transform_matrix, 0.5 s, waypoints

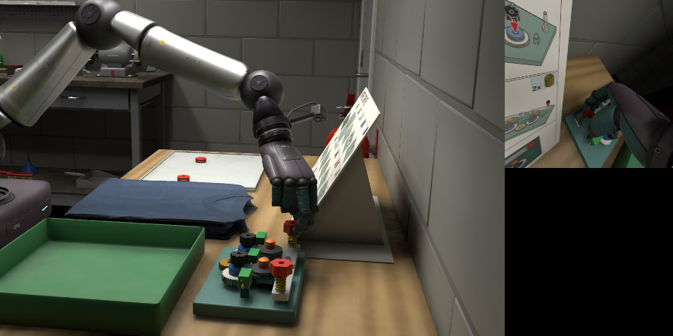R 701 -121 83, 0 0 -100, 51 -86 0, 12, tips 27 36 122, 24 60 125, 5 66 126, -10 43 56, -22 42 51. Base. Camera 733 -1094 412, -11 97 -24, 99 11 2
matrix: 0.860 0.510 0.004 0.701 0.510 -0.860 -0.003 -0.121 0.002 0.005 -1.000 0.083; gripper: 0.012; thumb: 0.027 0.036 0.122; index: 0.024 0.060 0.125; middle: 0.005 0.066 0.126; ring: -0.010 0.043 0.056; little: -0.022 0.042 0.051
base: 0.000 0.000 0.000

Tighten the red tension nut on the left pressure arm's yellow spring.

matrix: 0.861 0.509 0.000 0.697 0.509 -0.861 -0.006 -0.123 -0.003 0.005 -1.000 0.096; gripper: 0.075; thumb: 0.014 -0.004 0.123; index: 0.023 0.093 0.125; middle: 0.006 0.090 0.125; ring: -0.010 0.040 0.062; little: -0.022 0.041 0.055
